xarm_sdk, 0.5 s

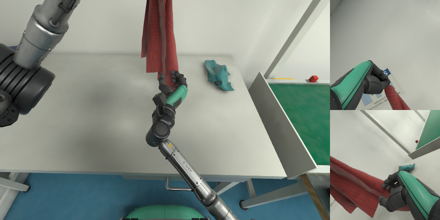R 535 -9 982, 94 35 0, 35 -94 0, 24, tips 15 30 123, 21 68 125, 4 70 125, -13 70 122, -27 72 109. L 589 1 1327, 83 0 -56, -56 0 -83, 0, tips 13 -47 123, 21 -49 125, 3 -51 126, -12 -47 122, -28 -49 110. Base. Head 0 46. Camera 123 0 1314, 62 0 -78, 0 -100 0
right.set_servo_cartesian([534.7, -9.2, 982.1, -48.0, -89.7, -111.3])
right.set_gripper_position(212)
right.move_thumb(15.4, 30.3, 122.9)
right.move_index(21.0, 68.4, 124.7)
right.move_middle(4.2, 70.0, 124.7)
right.move_ring(-12.6, 70.0, 122.0)
right.move_little(-27.2, 72.0, 108.9)
left.set_servo_cartesian([589.3, 1.0, 1326.7, -124.3, -0.2, -90.0])
left.set_gripper_position(0)
left.move_thumb(13.3, -47.0, 123.0)
left.move_index(21.3, -48.9, 125.1)
left.move_middle(3.3, -50.7, 126.0)
left.move_ring(-12.1, -46.7, 122.0)
left.move_little(-27.8, -48.9, 109.6)
base.move(0.0, 0.0, 0.0)
head.move(-0.1, 45.9)

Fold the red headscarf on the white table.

right.set_servo_cartesian([559.3, 0.7, 986.8, -47.5, -89.7, -111.7])
right.set_gripper_position(263)
right.move_thumb(15.4, 24.3, 124.9)
right.move_index(21.0, 69.4, 125.7)
right.move_middle(4.2, 68.9, 125.7)
right.move_ring(-12.6, 69.9, 122.1)
right.move_little(-27.0, 71.8, 108.9)
left.set_servo_cartesian([589.3, 1.0, 1326.8, -124.3, -0.2, -90.0])
left.move_thumb(19.4, -74.6, 107.7)
left.move_index(18.8, -31.9, 116.7)
left.move_middle(4.8, -39.8, 120.4)
left.move_ring(-12.0, -47.5, 122.0)
left.move_little(-27.8, -49.7, 109.6)
base.move(0.0, 0.1, 0.0)
head.move(0.0, 45.9)
